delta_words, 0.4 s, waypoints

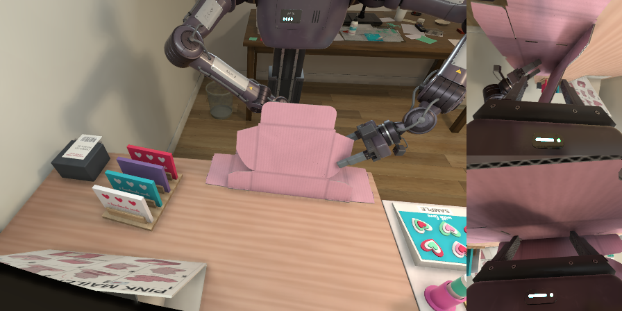R 124 631 568, -9 59 -81, 99 0 -12, 104. L 302 534 532, -80 60 4, -8 -5 -100, 70. Base. Camera 1498, -1 71 71, 100 2 0

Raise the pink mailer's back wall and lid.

R left 2 down 11 away 2 tipaway 2 L left 7 up 2 near 79 tipaway 2 tipright 8
